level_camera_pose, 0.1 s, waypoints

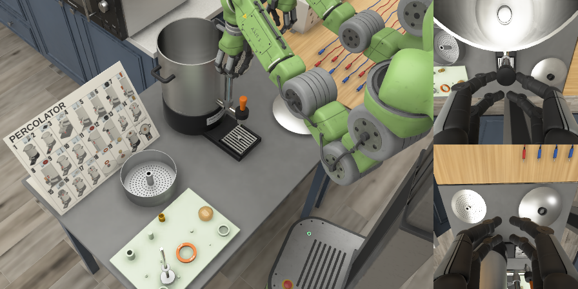R 217 986 1217, 0 100 0, 75 0 -67, 12, tips 19 -14 146, 18 14 147, -18 14 147, -18 -14 146. L 58 927 951, 0 100 0, 71 0 70, 29, tips 18 23 146, 18 -22 146, -18 -9 143, -18 9 143. Base. Camera 1256, 1 81 59, 100 -1 0
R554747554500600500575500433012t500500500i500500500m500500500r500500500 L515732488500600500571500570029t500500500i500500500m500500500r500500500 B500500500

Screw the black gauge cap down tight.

L514732487500600500586500550013t500485494i500522491m500514494r500487494 B501500500
